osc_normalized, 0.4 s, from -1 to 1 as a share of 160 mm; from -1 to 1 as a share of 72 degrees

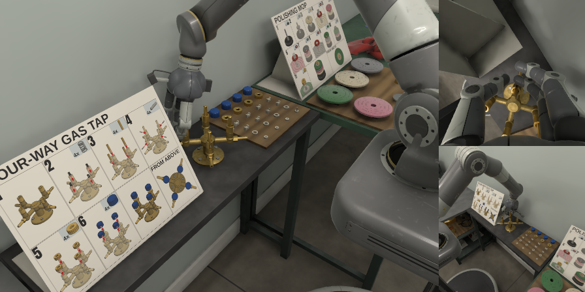R 637 46 104, 0 32 -95, 78 -59 -20, 7, tips 0 -16 176, 30 15 178, 0 14 177, -30 124 157. Base. Camera 8 666 727, 49 -62 -61, -79 -62 0

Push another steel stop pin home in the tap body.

[0.033, 0.024, 0.043, 0.004, -0.001, -0.097, 0.91, 0.000, 0.000, 0.000, 0.000, 0.000, 0.000, 0.000, 0.028, 0.011, 0.000, 0.000, 0.000, 0.000, 0.000, 0.000]
